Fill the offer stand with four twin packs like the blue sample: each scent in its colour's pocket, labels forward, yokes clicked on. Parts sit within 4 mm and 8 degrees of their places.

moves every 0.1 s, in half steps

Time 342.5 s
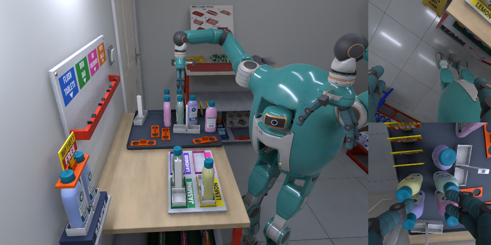C528 R496607571500600498502498400045t500469645i512531647m488531646e558555614 L602586407499600500441500581126t500575645i512426647m488426647e676531396

R488528573502490499500e524508508
R492528541500494500500
R496522517
R500510504
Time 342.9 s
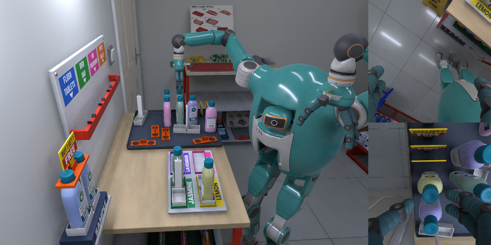C528 R493613584500600498509498400045t500469645i512531647m488531646e562557616 L602586407499600500441500581126t500575645i512426647m488426647e676531396

hold
hold
hold
R500508500502500499500
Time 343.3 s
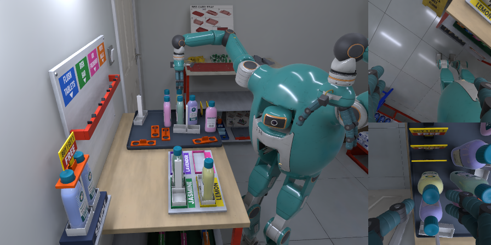C528 R494614584500600499509499400045t500469645i512531647m488531646e562556616 L602586407499600500441500581126t500575645i512426647m488426647e676531396

R502518499t500503500i500496500m500496500
R502526499t500504499i500497499m500498500
R500528500t500512497i500491498m500492499
R500526500t500506500i500493500m500494500
